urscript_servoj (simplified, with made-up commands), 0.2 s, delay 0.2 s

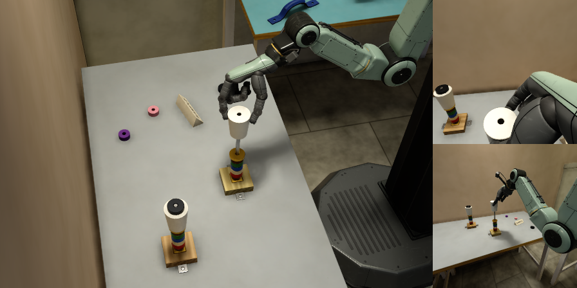R joints 2 6 123 8 -80 41, 628 54 1081, 28 50 -82, 87 -49 0, 31, tips 20 22 148, 20 90 150, 8 54 76, -14 52 67. Torso joints 762. Camera 1012 1035 2228, -20 -61 -77, -95 30 1
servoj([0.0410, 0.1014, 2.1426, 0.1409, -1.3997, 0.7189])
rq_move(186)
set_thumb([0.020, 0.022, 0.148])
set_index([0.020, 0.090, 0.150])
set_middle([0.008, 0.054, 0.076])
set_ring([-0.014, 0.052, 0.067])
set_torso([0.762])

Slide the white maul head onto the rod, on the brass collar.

servoj([0.0401, 0.0601, 2.0840, 0.1429, -1.2999, 0.7056])
rq_move(220)
set_thumb([0.022, 0.036, 0.146])
set_index([0.022, 0.074, 0.147])
set_middle([0.008, 0.053, 0.076])
